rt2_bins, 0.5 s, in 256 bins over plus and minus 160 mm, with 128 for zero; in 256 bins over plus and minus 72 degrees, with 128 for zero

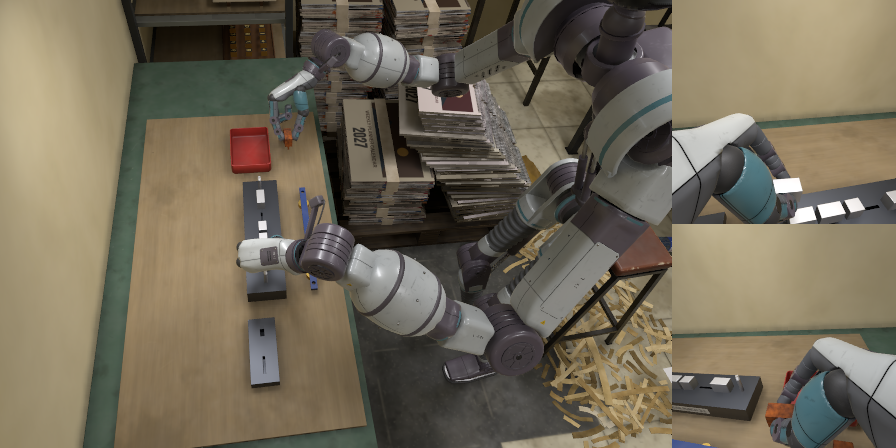R 675 -261 122, 6 62 -79, 99 -11 -1, 5, tips 22 39 153, 25 73 155, 9 56 78. L 776 132 147, 3 -54 -84, -100 -6 1, 5, tips 21 -40 152, 24 -74 155, 9 -56 78. Camera 774 794 1126, -14 -59 -80, -99 16 6

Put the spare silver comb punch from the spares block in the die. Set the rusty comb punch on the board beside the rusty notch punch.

0 125 121 80 128 128 128 255 128 128 128 128 128 128 128 128 128 122 36 127 134 128 128 255 128 128 128 128 128 128 128 128 128
